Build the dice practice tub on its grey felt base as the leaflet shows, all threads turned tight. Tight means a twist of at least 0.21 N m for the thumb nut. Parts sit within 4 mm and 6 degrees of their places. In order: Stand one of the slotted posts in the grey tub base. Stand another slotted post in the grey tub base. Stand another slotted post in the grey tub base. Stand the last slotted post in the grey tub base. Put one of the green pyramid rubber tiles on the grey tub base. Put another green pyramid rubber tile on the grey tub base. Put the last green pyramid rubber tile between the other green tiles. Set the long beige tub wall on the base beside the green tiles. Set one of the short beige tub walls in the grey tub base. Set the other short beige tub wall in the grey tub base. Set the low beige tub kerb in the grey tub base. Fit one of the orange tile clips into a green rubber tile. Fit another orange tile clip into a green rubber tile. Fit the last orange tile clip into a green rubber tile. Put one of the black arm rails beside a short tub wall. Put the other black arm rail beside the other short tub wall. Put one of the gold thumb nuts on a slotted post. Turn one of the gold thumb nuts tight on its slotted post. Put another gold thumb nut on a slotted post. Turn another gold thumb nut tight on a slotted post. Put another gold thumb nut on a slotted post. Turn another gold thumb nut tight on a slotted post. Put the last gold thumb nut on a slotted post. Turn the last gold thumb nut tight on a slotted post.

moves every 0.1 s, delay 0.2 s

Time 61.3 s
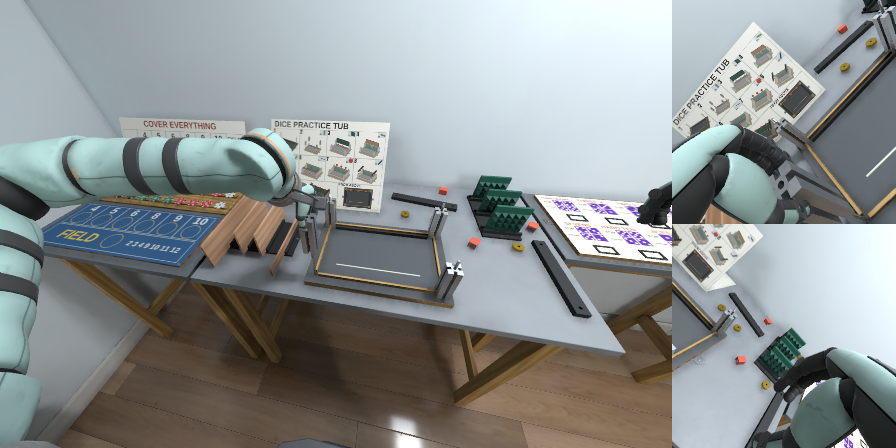C542 R597546298500600500520500598040t512513604i520566605m505566605e626521211 L481578340500600499479499402022t513479604i520444605m505444605e403530304

L499532499
L500527499
R499498499 L500519499
L499512499
L499508499
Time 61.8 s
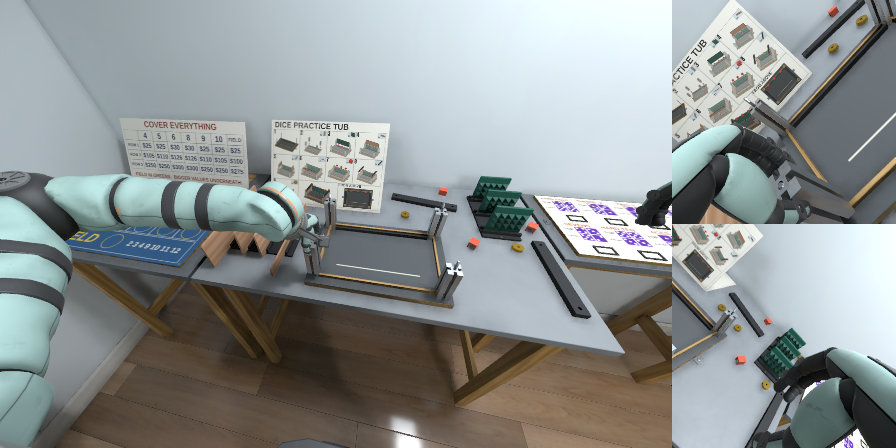C542 R597546298500600500520500598040t512513604i520566605m505566605e626521211 L482596340500600499479499402022t512479604i520444605m505444605e403538306

L499506499
L500502499
hold
hold
hold
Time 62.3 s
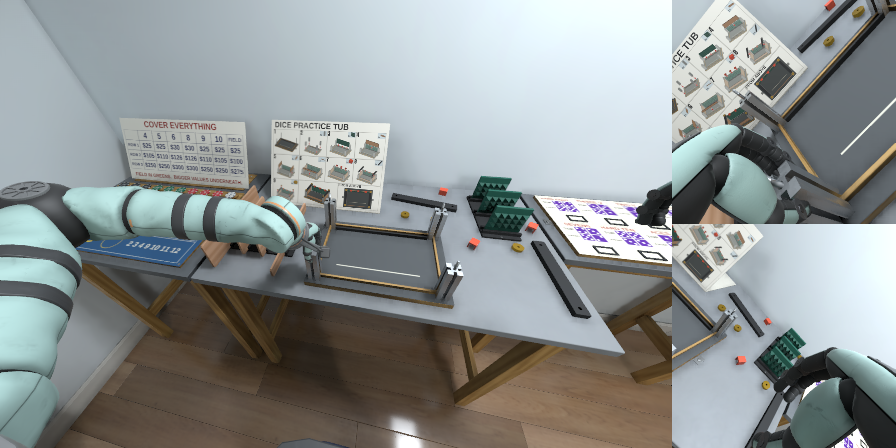C542 R597546298500600500520500598040t512513604i520566605m505566605e626521211 L482601340500600499479499402022t512479604i520444605m505444605e404541306

L499499499t501491498i499505499m500504499
Lt500499500i500500501m500501500
Lt500501500i500499500m500499500
Lt500501500i500498500m500498500
Lt500502500m500498500
Lt500502500i500497500m500497500
Lt501505500i500495500m500495500
Lt501505500
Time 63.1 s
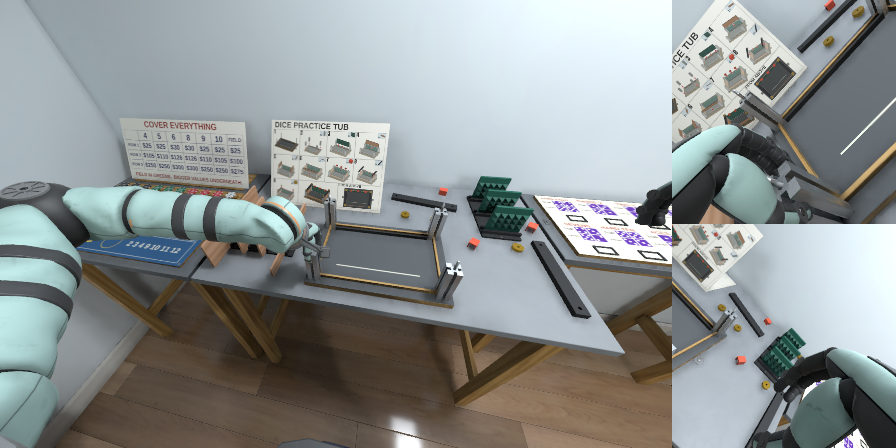C542 R597546298500600500520500598040t512513604i520566605m505566605e626521211 L481601340500600499479499402027t512481604i520442605m505442605e404541306

Lt501503500
Lt500501500i500498500m500498500
R499501501t500505500i500495500m500495500 L499495499
R498505505 L499489499
R496511511t500505500 L497482499
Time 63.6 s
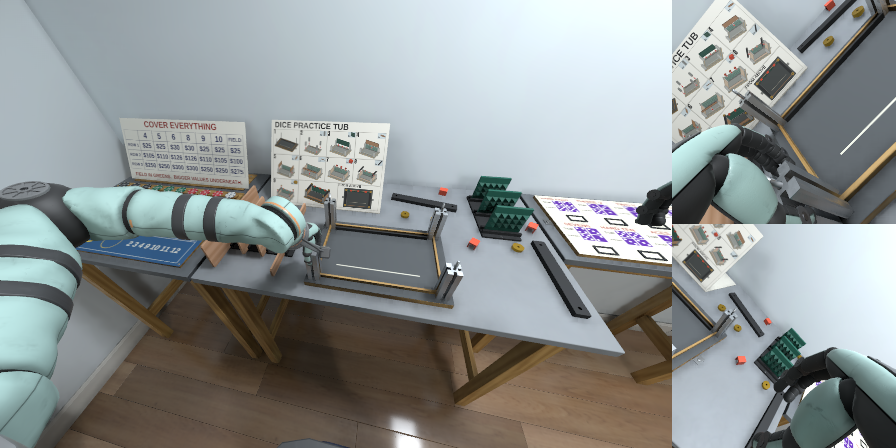C542 R597546298500600500520500598040t512513604i520566605m505566605e626521211 L482601340500600499479499402037t513486604i520437605m505437605e404541306

R494518517t500504500i500496500m500495500 L492475497
R493525523t500504500i500496500m500495500 L485469496t500501500i500498500m500499500
R491531529t500504500i500496500 L478466495
R490534532t500504500i499499500m500499500 L473466494i500499500
R490536533t500501500i500499500m500499500e497506536 L471467494
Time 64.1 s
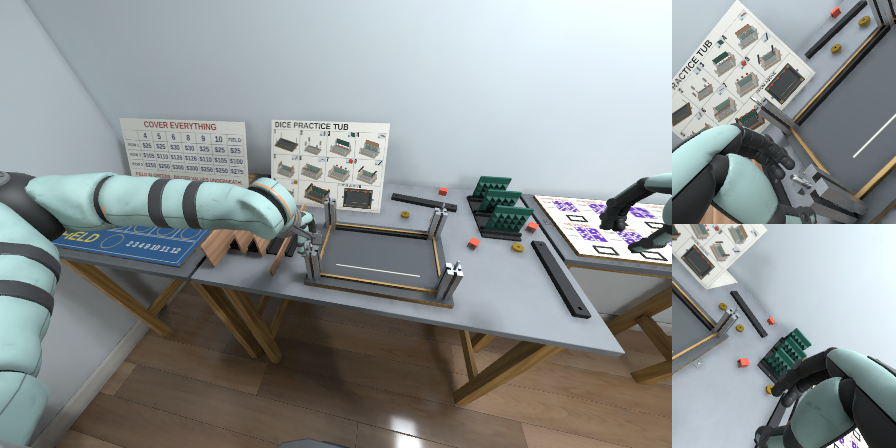C542 R595555306500600499520501598027t513519604i520559605m505559605e627521218 L478590339500600499479499402038t513486604i520436605m505436605e400535303

R492532530t500504499i500498500m500498499e495506534 L469467493
R493527525t501510497i500495499m500494498 L467466492
R494520519t500501500i500501500m500499500 L465465492
R496514513t500497501i500501501m500502501 L463463491
R498508507i500502501 L462463491501500500500
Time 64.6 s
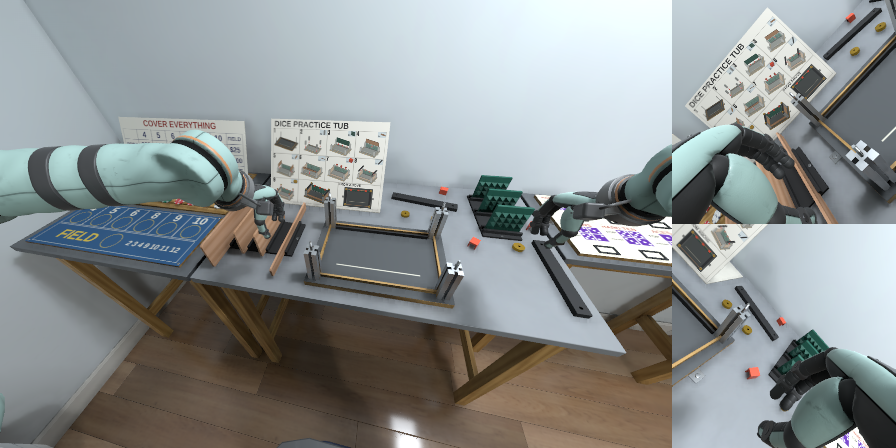C542 R591574324500600499520501598015t513527603i520555605m505554604e625525238 L460570336500600499479499402039t513487604i520435605m505435605e383524283

R499502502 L463463492
R499499500501500499500 L467467492
L473472494
L479479495
L485485496500499501500
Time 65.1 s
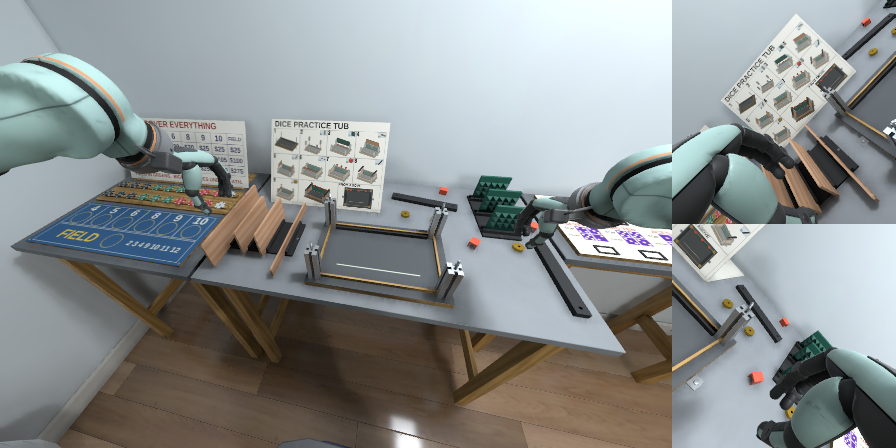C542 R590578327500600500520500598022t513522605i520557606m505557605e625526241 L442552332501600501479501402039t513487604i520435605m505435605e375521268

L491490498
hold
hold
hold
hold
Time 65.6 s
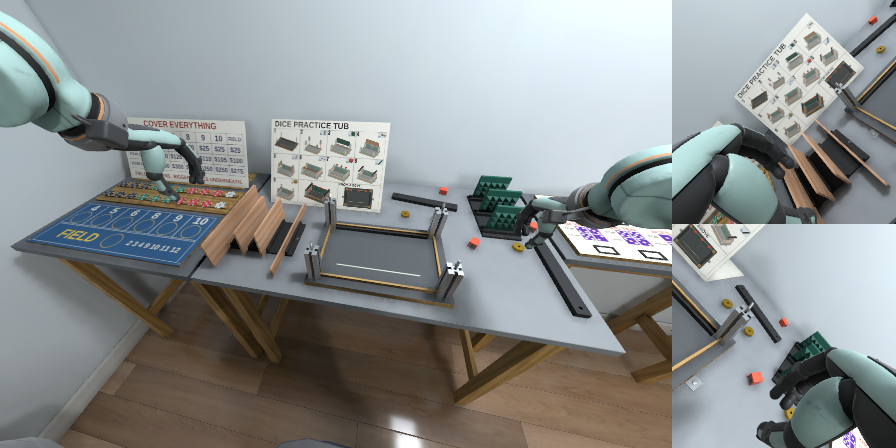C542 R590578327501600500520500598022t513522605i520557606m505557605e625526241 L435546331500600500480500402039t513487604i520435605m505435605e374521262

hold
B506497500
B517493500
B529488499
B540483499
L505500505 B548480499
B553478499
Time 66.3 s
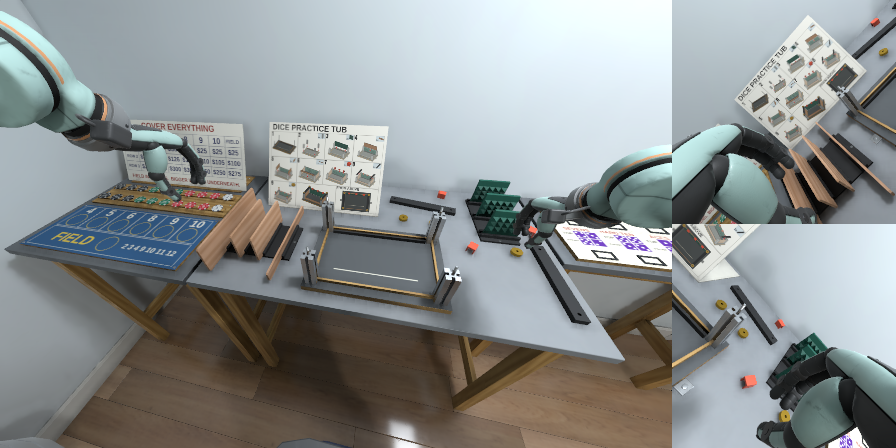C541 R590577328501600501520499598022t513522605i520557606m505557605e626526244 L435546332500600501480501402039t513487604i520435605m505435605e375521266

B556477499
B556477499
B552478499
B547480499
B539483499
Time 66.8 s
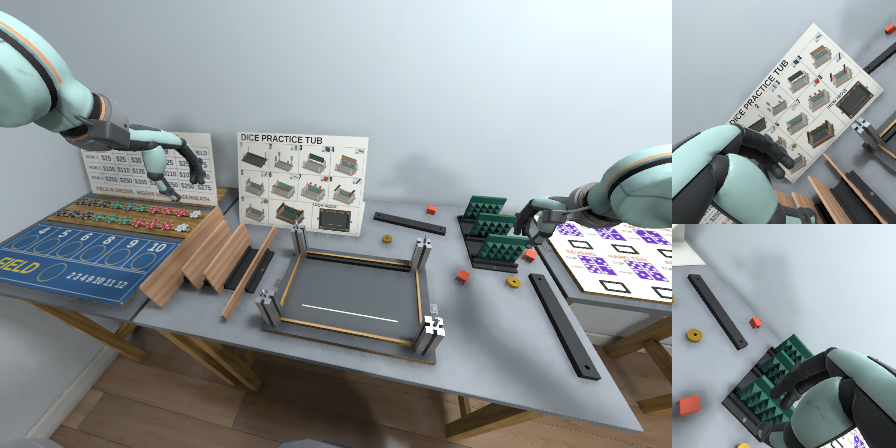C542 R590578327500600500520500598022t513522605i520557606m505557605e624526241 L435546331500600500480500402039t513487604i520435605m505435605e373521262

B529488499
B518493499
hold
hold
hold
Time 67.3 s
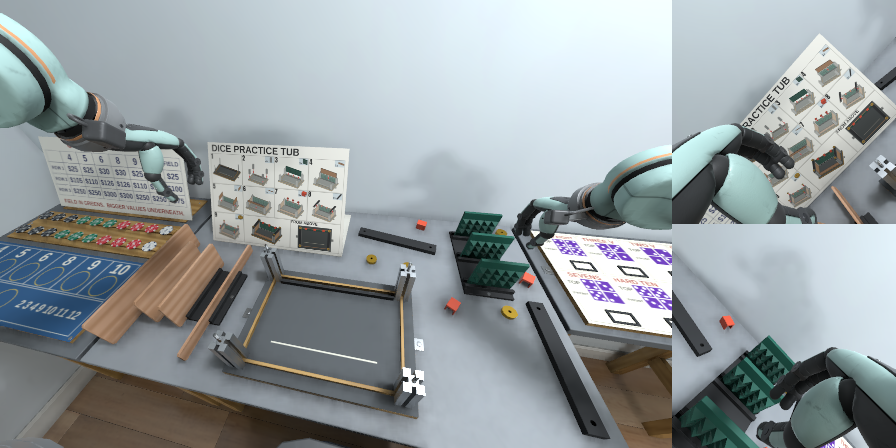C542 R589578326500600500520500598022t513522605i520557606m505557605e623525239 L435546330500600500480500402039t513487604i520435605m505435605e372521260

hold
hold
hold
hold
hold
